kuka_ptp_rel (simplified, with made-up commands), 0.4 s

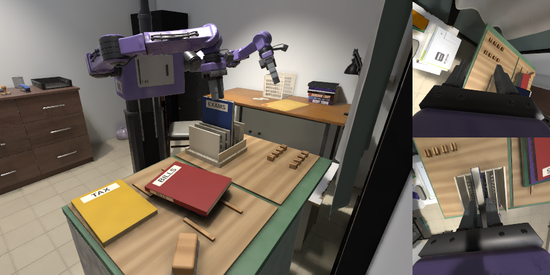R joints 104 4 90 70 59 108 18, 552 67 248, 20 4 -98, 24 -97 1, 23. L joints 156 91 42 110 65 83 32, 532 428 282, 60 -11 -79, 42 -79 44, 60. Torso joints 705. Base. Camera 1206 -449 433, -75 53 -40, 58 82 0

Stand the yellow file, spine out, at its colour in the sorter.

R: PTP_REL {A1 4.51, A2 7.09, A3 -3.29, A4 6.28, A5 -2.10, A6 -0.44, A7 -7.62}
R: GRIP(57.5)
L: PTP_REL {A1 -0.09, A2 -0.48, A3 -0.11, A4 -0.04, A5 0.22, A6 -0.28, A7 0.37}
